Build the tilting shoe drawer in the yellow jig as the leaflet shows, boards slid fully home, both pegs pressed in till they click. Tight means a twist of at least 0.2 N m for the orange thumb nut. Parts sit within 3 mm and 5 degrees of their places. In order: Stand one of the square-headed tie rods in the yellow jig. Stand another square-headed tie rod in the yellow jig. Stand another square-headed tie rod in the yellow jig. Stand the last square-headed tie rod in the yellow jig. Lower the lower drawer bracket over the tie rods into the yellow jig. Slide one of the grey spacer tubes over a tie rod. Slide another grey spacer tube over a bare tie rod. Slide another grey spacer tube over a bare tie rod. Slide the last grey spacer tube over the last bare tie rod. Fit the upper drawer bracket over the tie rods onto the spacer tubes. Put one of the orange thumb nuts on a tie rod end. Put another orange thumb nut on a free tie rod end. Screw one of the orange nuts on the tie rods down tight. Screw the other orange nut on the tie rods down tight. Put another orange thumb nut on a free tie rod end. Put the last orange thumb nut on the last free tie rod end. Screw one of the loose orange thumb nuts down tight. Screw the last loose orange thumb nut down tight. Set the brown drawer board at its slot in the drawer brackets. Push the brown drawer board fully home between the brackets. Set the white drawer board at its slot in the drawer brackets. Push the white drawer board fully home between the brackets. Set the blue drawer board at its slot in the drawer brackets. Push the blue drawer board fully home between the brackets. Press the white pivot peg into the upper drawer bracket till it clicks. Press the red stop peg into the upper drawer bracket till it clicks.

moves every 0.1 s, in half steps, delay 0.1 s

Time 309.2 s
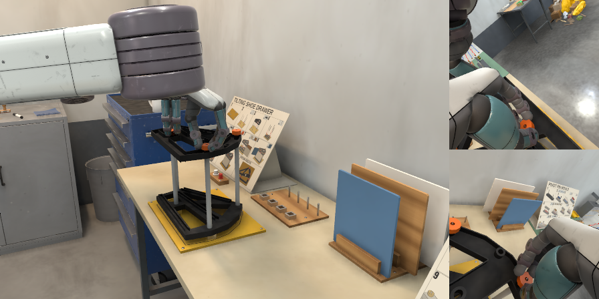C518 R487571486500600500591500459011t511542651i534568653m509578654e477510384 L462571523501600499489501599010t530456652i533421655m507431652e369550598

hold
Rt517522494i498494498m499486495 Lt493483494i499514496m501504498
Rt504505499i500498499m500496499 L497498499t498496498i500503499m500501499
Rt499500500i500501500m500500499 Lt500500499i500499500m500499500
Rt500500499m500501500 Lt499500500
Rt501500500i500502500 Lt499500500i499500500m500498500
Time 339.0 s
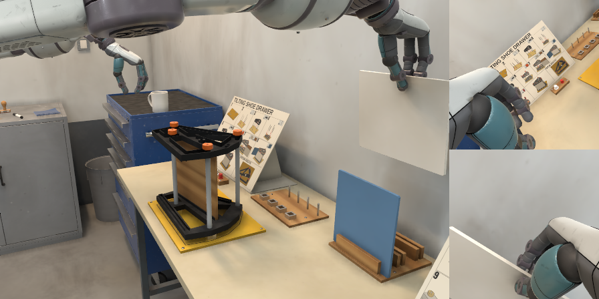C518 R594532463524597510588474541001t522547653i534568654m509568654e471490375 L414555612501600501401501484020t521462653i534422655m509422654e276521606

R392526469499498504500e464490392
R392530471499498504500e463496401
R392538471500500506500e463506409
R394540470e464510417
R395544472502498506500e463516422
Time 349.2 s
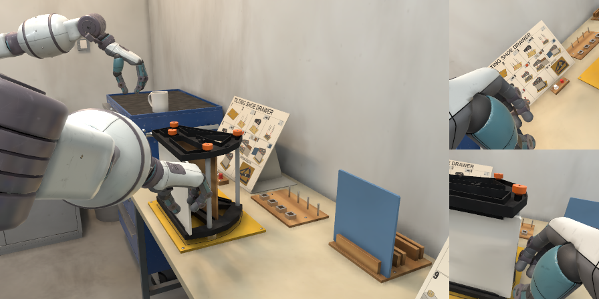C518 R473604468498590545592484535020t522538653i534578654m509578654e451523325 L414555612501600501401501484020t521462653i534422655m509422654e276521606

R490500522
R491500519i499501501
hold
hold
R499500503i501501500
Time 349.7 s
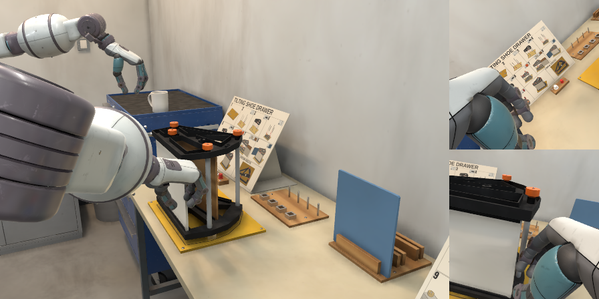C518 R471604473498589545592484535020t522538653i533578655m509578654e454524329 L414555611501600501401501484020t521462653i534422655m509422654e276521606

hold
hold
R505500488i501501500
R513500473
R528496456e473480462
R543492449497500499500
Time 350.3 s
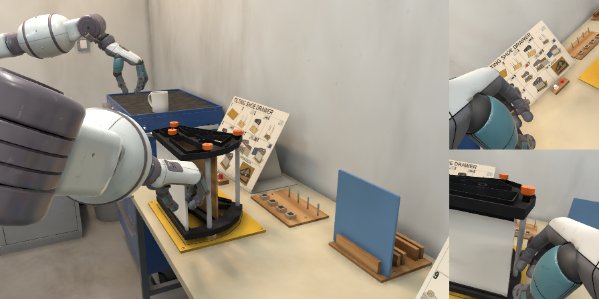C518 R472604470498589545592484535021t522537653i534579655m509578654e452524327 L414556612501600501401501484020t521462653i534422655m509422654e276521606

R567480460493500498500i500499500
R585472478489500499500
R601462496489500497500e516458516
R605460501487500498500e523452526
R605458501486500496500e525454532
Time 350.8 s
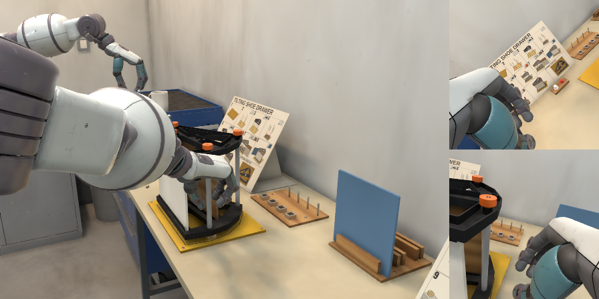C518 R492598463500592539592485536020t522537653i534578655m509578654e450516323 L414555611501600501401501484020t521462653i534422655m509422654e276521606

R604460499486500496500e525454534
R604458499486500496500
R604460499486500496500
R603460501486500496500e526458544
R603460501486500496500e528458550
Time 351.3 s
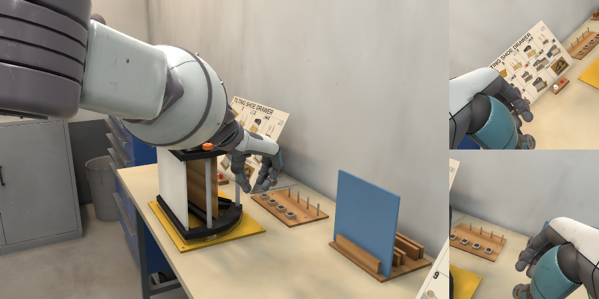C518 R518589463502596527591487539020t522537653i534578655m509578654e456505332 L414555611501600501401501484020t521462653i534422655m509422654e276521606

R605458501486500496500e527458552
R604458499486500496500e526464555
R604456499486500496500e524464557
R602460499486500496500e526470563
R603464501486500496500e524476564
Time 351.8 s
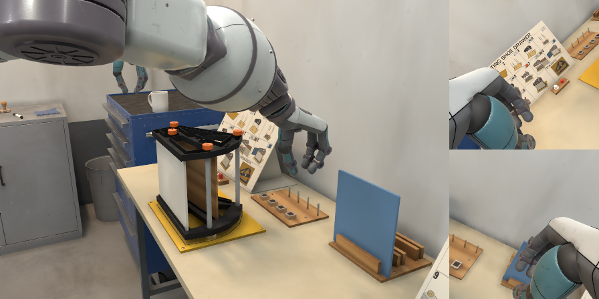C518 R544579462504599516591490541020t522538653i534578655m509578654e463495345 L414555612501600501401501484020t521462653i534422655m509422654e276521606

R603460501486500496500e522480564
R601462500488500495500e523486566
R594470500488500495500e520492565
R578490503491500497500
R561512506492500496500
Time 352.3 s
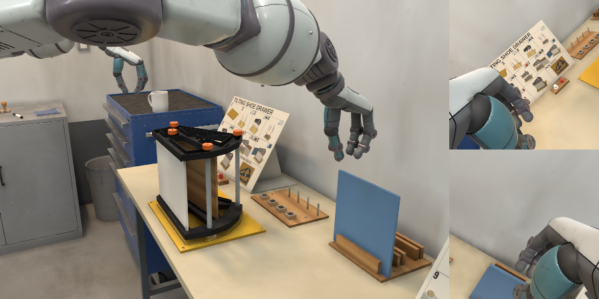C518 R569570463507600505590492542020t522538653i534578655m509578654e468490362 L414556612501600501401501484020t521462653i534422655m509422654e276521606

R539530505
R522530504
R509518503
hold
hold
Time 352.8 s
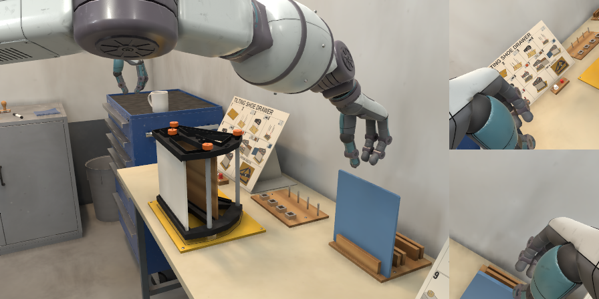C518 R577575464508600503590492542020t522538653i534578655m509578654e471495370 L415555612501600501401501484020t521462653i534422655m509422654e276521606

hold
hold
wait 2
R499502498
hold
hold
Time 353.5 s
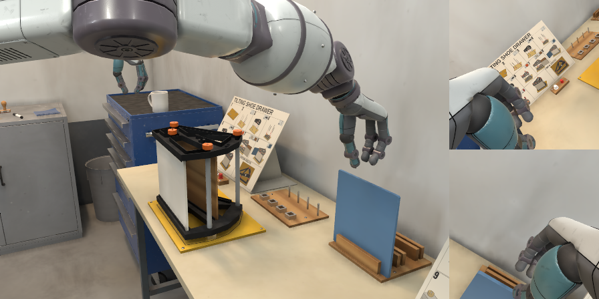C518 R577576464508600503590491542020t522538653i534578655m509578654e471495370 L414555612501600501401501484020t521462653i534422655m509422654e276521606

hold
R500516500
R500532500t500501500i500498500m500498500
R500544500t500502500m500499500e502514508
R500542500t501508498i499495499m500496499e502512508
R500538500t500501500i500499500m500499500e502514506
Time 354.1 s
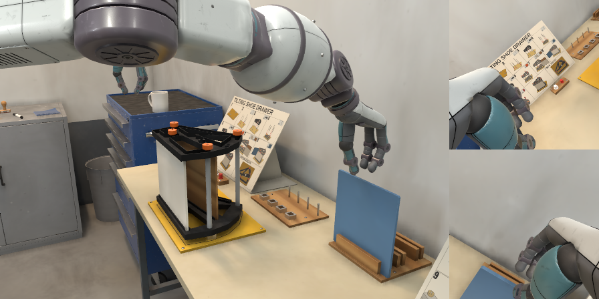C518 R577581464508600503590492542018t522538653i534577655m509577654e472497371 L414556612501600501401501484020t521462653i534422655m509422654e276521606

R499540498t500505499i500497499m500497499e504518507
R500532500t499497501i500502500m500501500
R500528500
R500518500i500502501
R500508500
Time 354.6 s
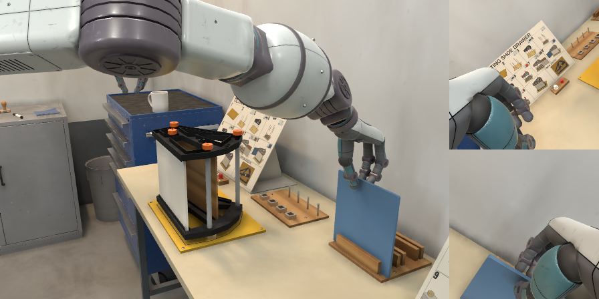C518 R577589464508600503590491542014t522541653i533575654m509576654e472501372 L414555612501600501401501484020t521462653i534422655m509422654e276521606

hold
Rt500501501i500498500m500499501
Rt500505500i500495499m500496500
Ri500494500
Rt500506500i500495500m500495500
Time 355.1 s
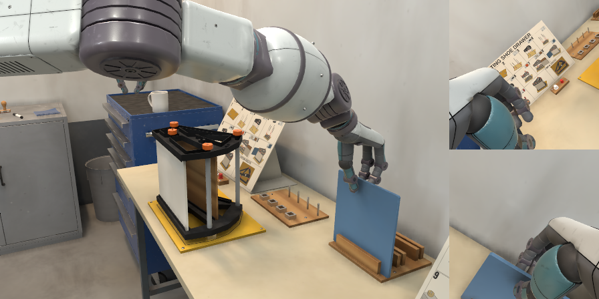C518 R577590464508600503590491542011t521542653i533573654m509574654e472501373 L414555612501600501401501484020t521462653i534422655m509422654e276521606

Rt500505500i500495500m500496500
Rt500504500i500494500m500496500
Rt500499500i500499500m500495500
Rt500506498i499497498m500498499
Rt501515495i499494497m499496497
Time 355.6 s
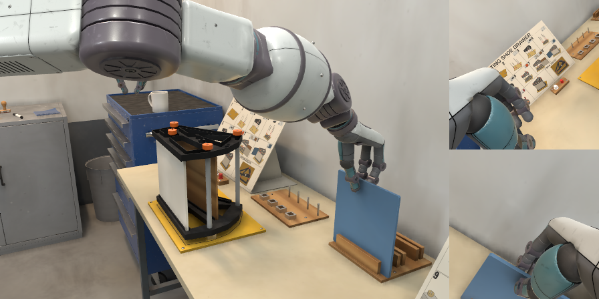C518 R577590464508600503590491542004t521544654i534568655m509568655e472501373 L414555612501600501401501484020t521462653i534422655m509422654e276521606

Rt502523492i498491496m499494496
Rt503522492i498490496m499492496
hold
Ri498489496
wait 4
R500498500
hold
hold
R498482501
R498464501
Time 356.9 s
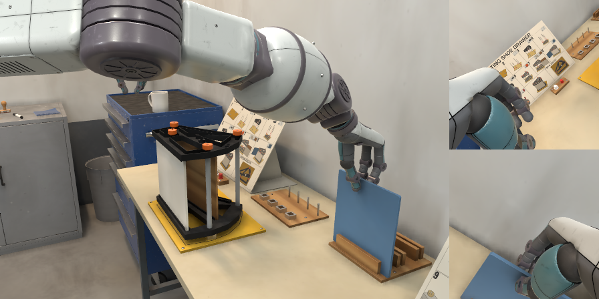C518 R577590464508600503590492542001t521548653i534568655m509569654e472501373 L414555612501600501401501484020t521462653i534422655m509422654e276521606

R500440500
R497434503e496466495
R485436517498498501500
R470448539498496501500
R451468564498492501500
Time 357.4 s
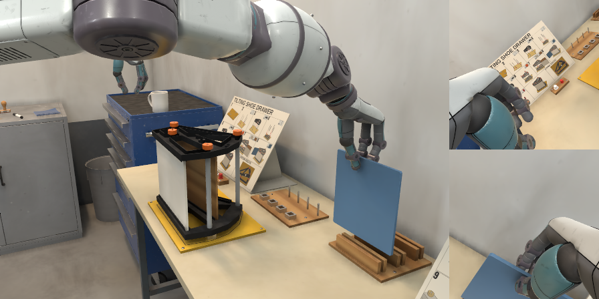C518 R575576466508600503590492543000t521548653i534568655m509569654e471495371 L414555611501600501401501484020t521462653i534422655m509422654e276521606

R440478582498490501500e501478523
R431482593498490501500e501474531
R429480594500490500500e503474535
R426484592500490500500e503478537
R428482592500490500500e502478539
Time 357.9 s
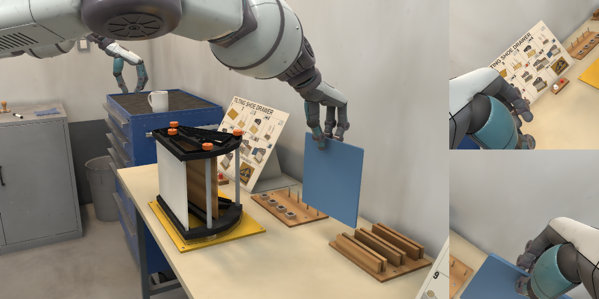C518 R559571486508600503586492550000t521548653i534568655m509569654e471489376 L414556612501600501401501484020t521462653i534422655m509422654e276521606

R429482594498490501500e502480547
R429486594498490501500e504486551
R429490596498490501500e502486554
R429492596500492500500e501486558
R427492596500494500500e501490563
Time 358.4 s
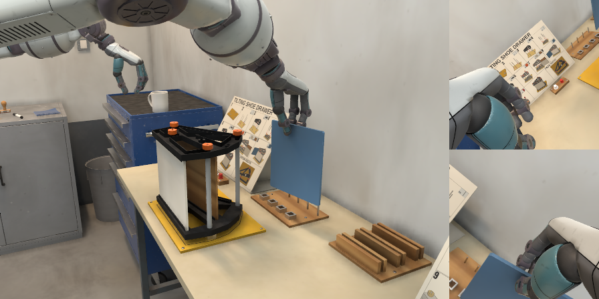C518 R540568509508600502582492557000t521548653i534568655m509569654e472484388 L414556612501600501401501484020t521462653i534422655m509422654e276521606

R427494596500494500500e498488568
R427502594e497492570
R429504596500496500500e496496575
R431504595e495500577
R432508597e492502580
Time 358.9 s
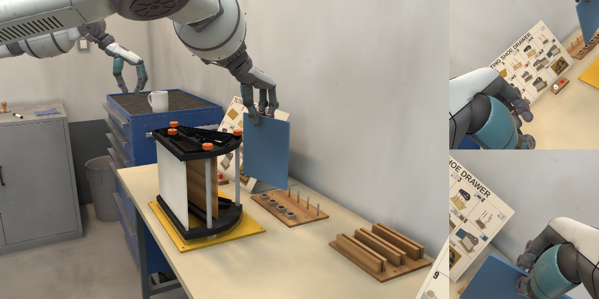C518 R522567533508600502579492560000t521548653i534568655m509569654e471482405 L414555612501600501401501484020t521462653i534422655m509422654e276521606

R430510597e488504583
R429512596e485506586
R429514596e481508588
R431514593e479510588
R424514591500498500500e476508583
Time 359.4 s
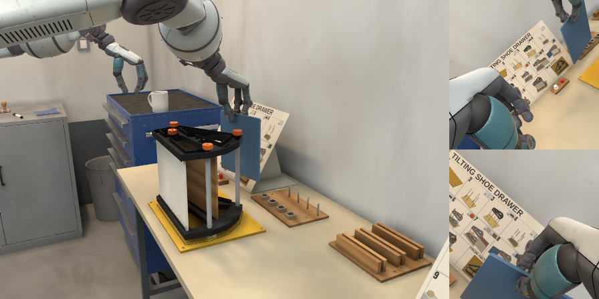C518 R506570554508600502579493560000t521548653i534568655m509569654e468483426 L414555612501600501401501484020t521462653i534422655m509422654e276521606

R419514584500496500500e476508577
R410510574501494497500e475502567
R400514561499492498500e477504555
R391512547499490498500e479498546
R388512531500486500500e484494534
